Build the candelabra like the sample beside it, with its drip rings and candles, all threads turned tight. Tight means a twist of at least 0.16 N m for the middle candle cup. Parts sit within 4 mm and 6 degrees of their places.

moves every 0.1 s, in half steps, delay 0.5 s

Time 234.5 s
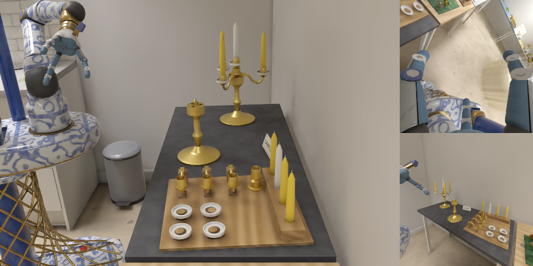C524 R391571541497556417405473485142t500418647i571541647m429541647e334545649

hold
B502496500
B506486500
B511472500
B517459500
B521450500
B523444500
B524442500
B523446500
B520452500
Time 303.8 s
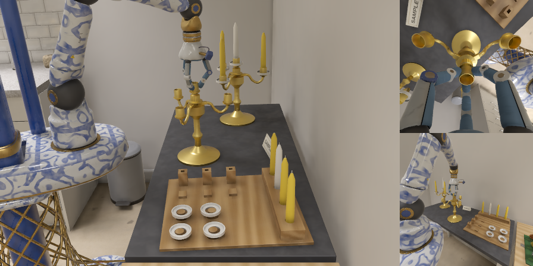C524 R492597570499600502400499499023t500481645i517509645m484510645e421514534

R500498500499616502500i471486480
R500498500499618502500
R500498500497616501500
R500498500497614501500
R500498500500616500500
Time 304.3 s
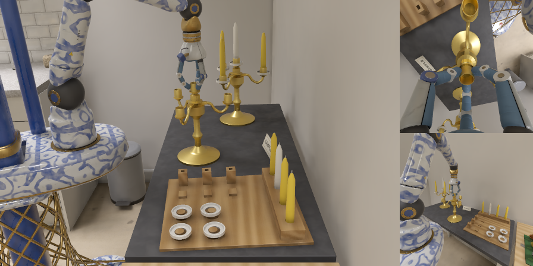C524 R492597570500600502448498585022t500481645i517509645m484510645e419512540

R500498500500616500500
R500498500499618502500
R500498500499618502500
R500498500499618502500e499502502
R500498500499616502500
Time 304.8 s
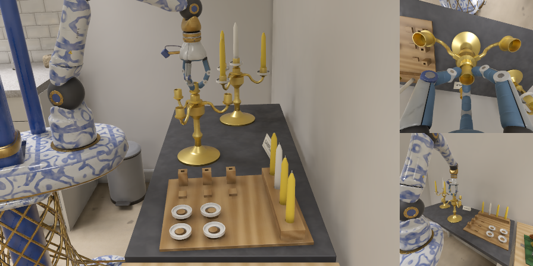C524 R492597570500600501547499588022t500481645i517510645m484509645e418512543

R500498500499616502500
R500498500497616501500
R501498498497618501500i470487480m526483481
R501498498500616500500
R501498498500616500500
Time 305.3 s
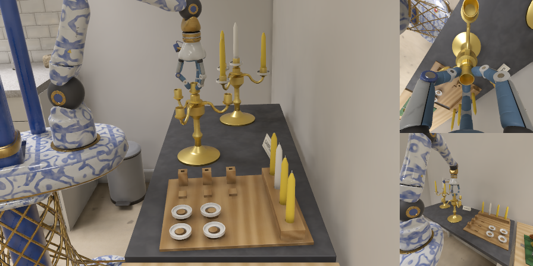C524 R491597570500600502600500502022t500481645i517510645m484509645e417512545

R501498498499616502500
R501500498497616501500
R501498498497618501500
R501498498499616502500
R501500498499616502500
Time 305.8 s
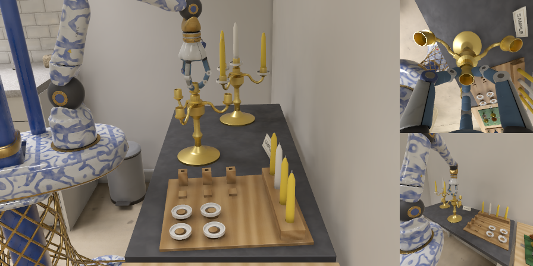C524 R492597570500600502553502415022t500481645i516510645m483509645e417512547

R498498499497610501500t500516492i478489487m521488487
R498498499498570499500t500506498i492496497m508496497
R501498498500524500500t500499500i501500500m500501500
R501500498500492500500t500499500i501501500m499500500
R500500500500472500500t500499499i501501499m499501499
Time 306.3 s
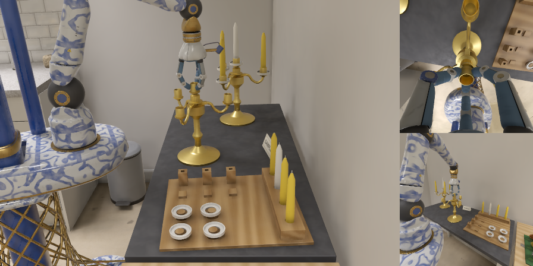C524 R492597570500600502453502412022t500481645i516510645m483508645e416512549

R498500499500438500500t500498499i502501499m499501499
R498500499501404498500t500497500i503501500m499502500e502500488
R500500500503388499500i502501500
R500500500503386499500i502501500m498501500
R500500500500386500500t500498501i503501501m497502501
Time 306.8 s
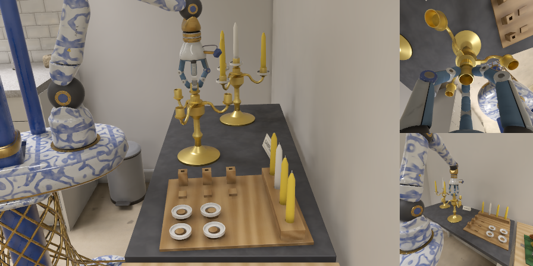C524 R492597570500600502417501445026t500479645i517511645m481510646e416512550

R500500500501384498500t500497501i503501501m497502501
R500498500503384499500t500497501i503501501m498502501
R500498500503384499500i502501501
R500500500500384500500t500498501
R500500500500384500500
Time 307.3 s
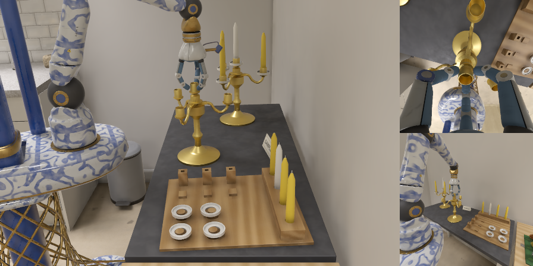C524 R492597570500600502481502402031t500476645i520512645m479511645e416512548

R500500500501384498500m499501500
R500500500503384499500i501500500
R500500500503384499500
R502500501500384500500e506502485
R500498500501384498500
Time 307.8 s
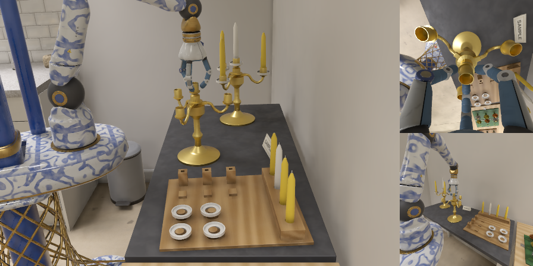C524 R492597570500600502575501434038t500473646i523514646m477513646e417512547

R501498498501386498500
R500500500500386500500
R500500500500384500500
R500500500503382499500
R500500500503386499500t500503499i498499500m502499500
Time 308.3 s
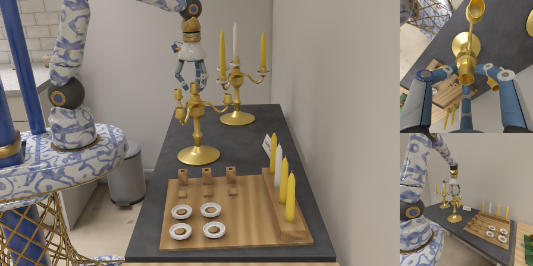C524 R492597570500600502595500532040t500472647i524514646m476514646e417512545

R500500500501384498500i497498499
R500500500501384498500t500511496i487493495m513493495
R500500500501384498500t500502500i498499500m502499500e507504481
R500500500500394500500t500507498i491495497m509495497
R500498500500432500500t500508497i490493495m511495495
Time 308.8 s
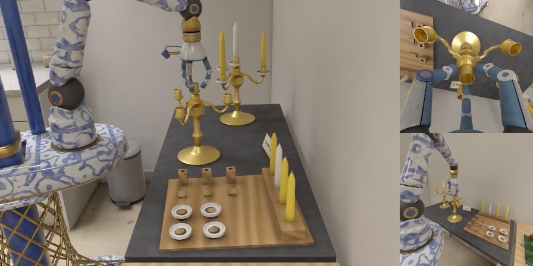C524 R492597570500600502520498598040t500472647i524514646m476514646e418512542

R500498500500472500500t500508497i490493495m511494495
Ri492494497m509496497
Rt500503499i495496498m506498498
Rt500504499i493495497m507498497
R498500499501502498500t500512495i483489491m518492491
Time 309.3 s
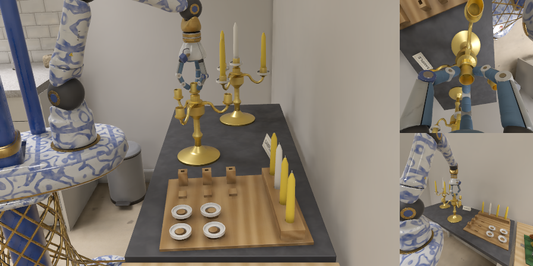C524 R492597570500600502427499568028t500478645i519511645m481511645e420513538

R498500499501504498500t500522489i473483481m528486482
R498498499501510498500t500523487i472482479m529485479
R500498500500522500500m529485480
R500498500499556502500i472484480
R500498500499590502500t500521488m528485481
R498498499500606500500
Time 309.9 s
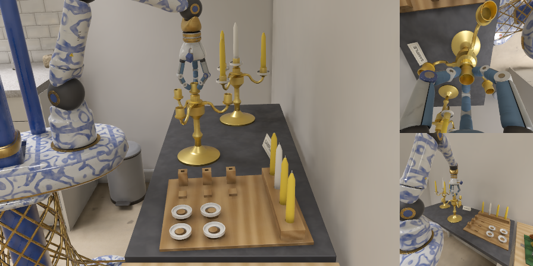C524 R492597570500600502419499559023t500481645i517511645m482509645e419513538

R498498499500610500500
R500498500499610502500
R500498500499610502500
R500498500500610500500
R500498500500604500500
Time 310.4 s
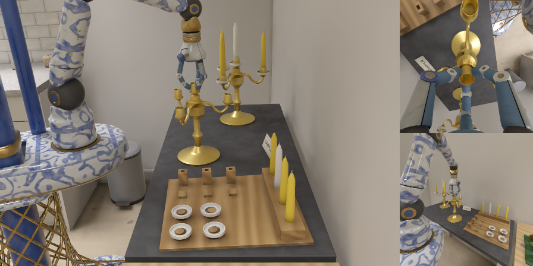C524 R492598570500600502447499585022t500482644i516510645m483509645e419513540

R500498500501582503500
R500498500501552503500
R500498500500538500500
R500500500500488500500
hold
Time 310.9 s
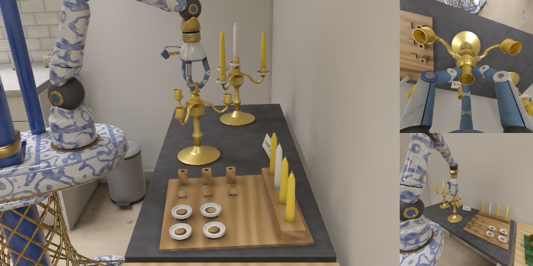C524 R492598570501600502541498591022t500481645i516510645m484509645e417512543

hold
hold
hold
R500500500500542500500
R500500500500582500500
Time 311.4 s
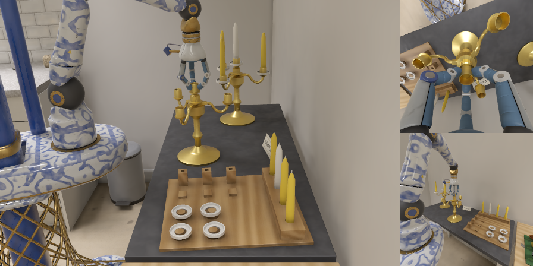C524 R492598570500600502574498567022t500482645i516510645m483509644e417512544

R500500500499600502500
R500500500499600502500
R500500500500590500500
R500500500500580500500
R500500500500572500500
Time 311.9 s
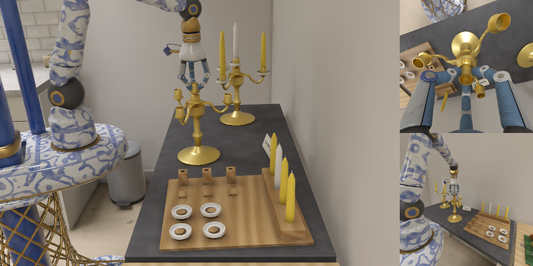C524 R492598570500600502582498557022t500482645i516510645m483509644e417512544

R500500500499572502500
R500500500500572500500
R500500500500572500500
R500500500500572500500
R502500501500486500500i468489480m523482482
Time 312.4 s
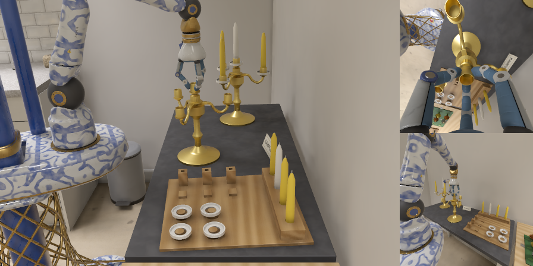C524 R492598570501600502598500481022t500481645i517509645m484509644e416512546

R502500501i466491479m521480483
hold
hold
Ri469488479m524481481
R500500500500502500500
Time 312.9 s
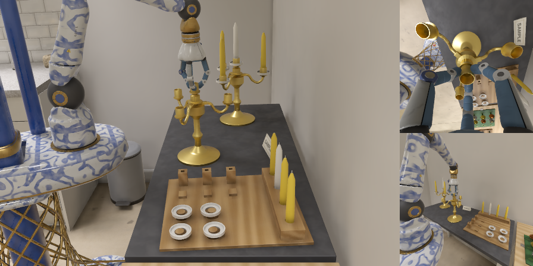C524 R491598570501600502571501429022t500481645i520505645m488513644e416511547

R500500500500508500500
R500500500500514500500
R500500500500518500500
R500500500500516500500
R500500500500510500500i467490479m523479481
hold
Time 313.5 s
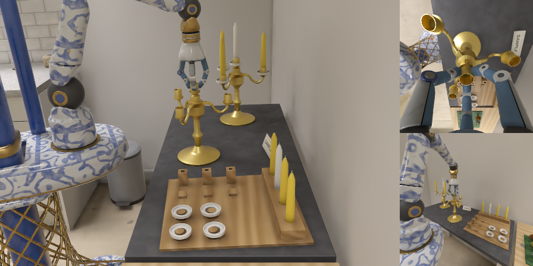C524 R491598570501600502583500444022t500481645i517509645m485510644e416511547

hold
Rt501522488i467491479m522477481
hold
R501500498
Rt501522488i466492479m522476481
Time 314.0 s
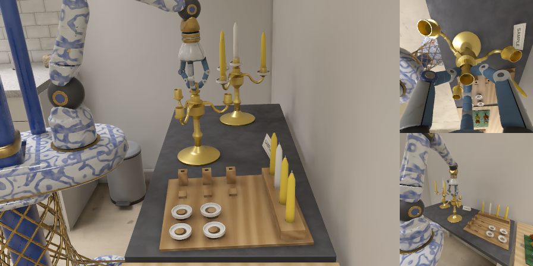C524 R491598570501600502577500436022t500481645i518508645m485512644e416511548

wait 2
Rt501516492i475493486m517483488
Rt500505498i492498497m505495497
Rt500499500i501500500m500501500
R500502500t500499500i501501500m499501500
R500502500t500499500i501501500m499501500
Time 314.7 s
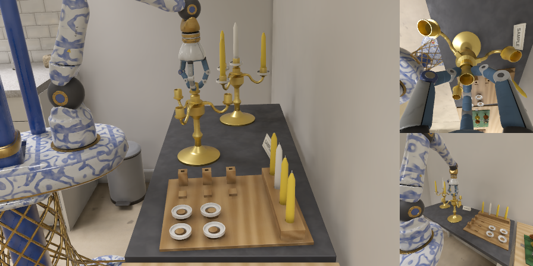C524 R491598570501600502577500436022t500481645i518508645m485511644e416511547

Rt500498500i501502500m498501500
Rt500494500i504504500m494502500
Rt500492501i505506501m492502501
hold
Rm495501501
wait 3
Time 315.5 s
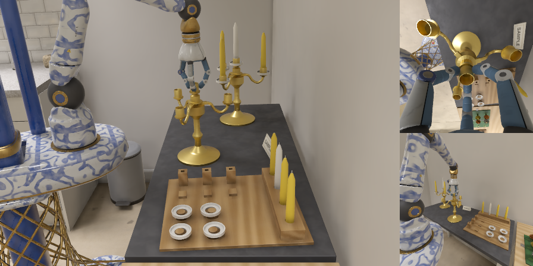C524 R492598570501600502576500435030t500477645i521510645m482513645e416511547

hold
R500494500t500496500i504502500m496502500
R500476500t500490500i509505500m491505500
R501454498t500489500i509506500m490505500
R502430490499502497500
R501420475498506493500
R499436438496512482500i502501500
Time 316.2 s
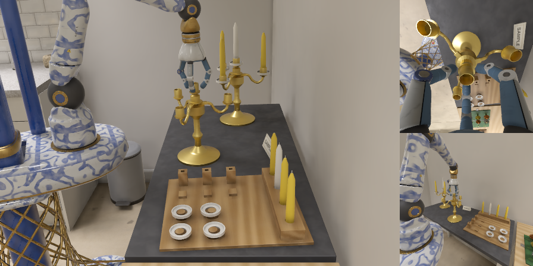C524 R491598570501600502576500435043t500470646i526515646m475515646e416511547

R497470403493516472500
R496512390491522460500
R495544394492528452500
R493560397495534449500
R492566395499534451500
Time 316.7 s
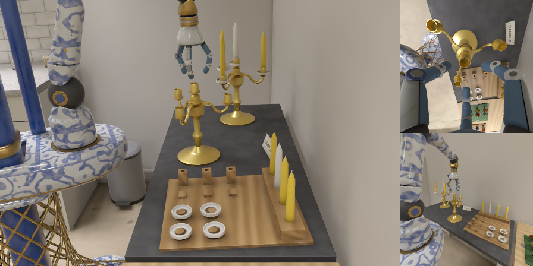C524 R492583566505600501575497433065t500459646i535520646m465520646e411510547

R488570393504534459500
R486572393511534470500
R484572392517534483500
R483572391518534496500
R481570391521536512500
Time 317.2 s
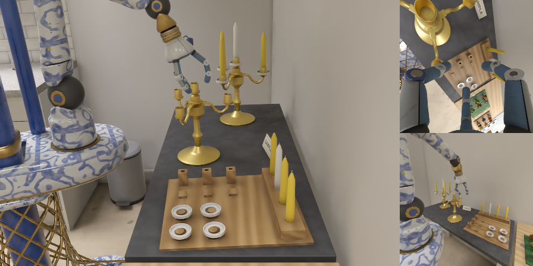C524 R492590538541591490549469419066t500459646i536521646m464520646e391507548

R480570392525536524500
R479568394525536537500
R477568400525534543500
R477574406521532546500
R479584411518528545500e618562435
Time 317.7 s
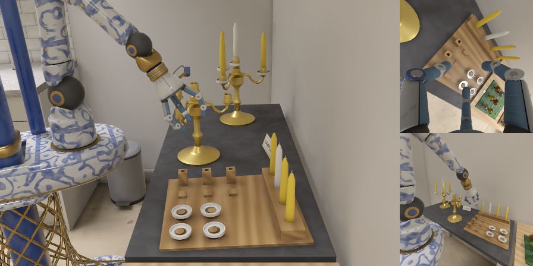C524 R489607510552584486517474405066t500459646i536521646m464520646e393507544

R483596424510522538500e605570434
R485602441506514525500e586570440
R490592469503508514500
R496572488
R501540498
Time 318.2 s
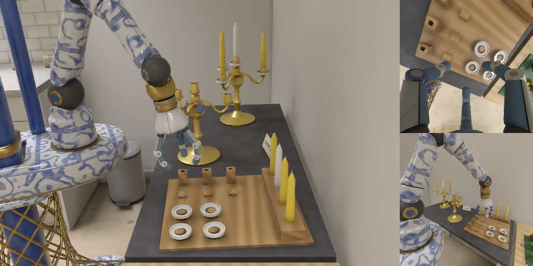C524 R482627484517599496492498400066t500459646i536521646m464520646e420514532

hold
hold
hold
hold
hold
